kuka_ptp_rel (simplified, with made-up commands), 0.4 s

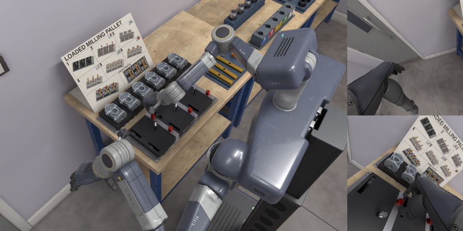R joints 14 87 -107 90 51 -71 94, 521 -9 61, -4 1 -100, 99 -10 -4, 17, tips 15 23 124, 15 66 126, 7 44 64, -10 42 57, -22 41 52. L joints 87 87 -60 107 72 -97 31, 403 439 271, -13 7 -99, -93 -35 10, 96, tips 15 12 123, 21 -106 124, 4 -106 125, -13 -107 122, -28 -104 102. Torso joints 615. Base. Camera -4 662 1215, 31 -50 -81, -83 -56 3

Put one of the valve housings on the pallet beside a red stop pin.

R: PTP_REL {A1 0.16, A2 0.57, A3 0.84, A4 0.38, A5 0.67, A6 -0.71, A7 -0.51}
R: GRIP(24.6)
R: SET_thumb({thumb_x -0.1, thumb_y 2.9, thumb_z 1.1})
R: SET_index({index_x -0.4, index_y -1.0, index_z 0.9})
R: SET_middle({middle_x 0.0, middle_y 0.4, middle_z 8.1})
R: SET_ring({ring_x 0.1, ring_y -1.5, ring_z 3.7})
R: SET_little({little_x 0.0, little_y 0.3, little_z 1.7})
